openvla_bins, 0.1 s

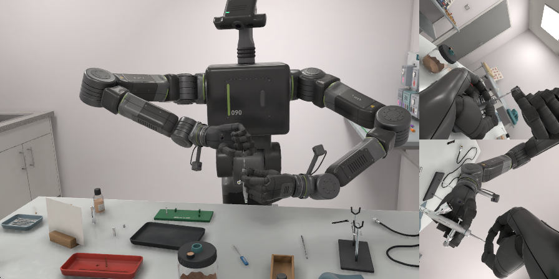R 91 37 968, 31 30 -90, 95 -15 27, 0, tips 18 40 106, 20 50 108, 7 43 70, -10 41 62, -21 40 56. L 80 88 987, -90 -23 37, 42 -21 88, 0, tips 18 -35 106, 19 -55 108, 7 -45 62, -11 -43 55, -23 -42 51. Base. Camera 502, -4 -97 -24

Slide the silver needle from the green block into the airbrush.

128 129 128 128 128 128 0 128 128 128 128 128 128 128 128 128 128 128 128 128 128 128 128 128 128 128 128 128 0 128 128 128 128 128 128 128 128 128 128 128 128 128 128 128 128 128 128
